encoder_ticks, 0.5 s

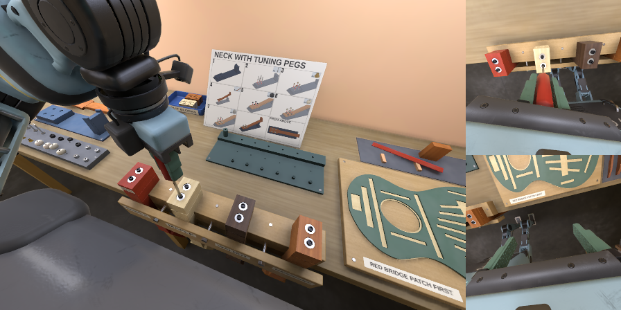R joints 40 115 23 126 132 -102 43, 291 -365 303, 0 0 -100, 0 -100 0, 110. L joints 122 48 -63 135 115 -109 -106, 320 194 212, -1 1 -100, -32 -95 -1, 26. Torso joints 404. Base. Head 20 48. Camera 188 27 447, 63 23 -74, 34 -94 0
2500,3351,2312,3479,3546,886,2534,110,3437,2591,1329,3583,3361,809,837,26,404,0,0,2048,2276,2595

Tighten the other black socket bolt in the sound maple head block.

2500,3351,2311,3479,3546,886,2535,110,3473,2595,1304,3581,3372,824,436,0,403,0,0,2048,2275,2595
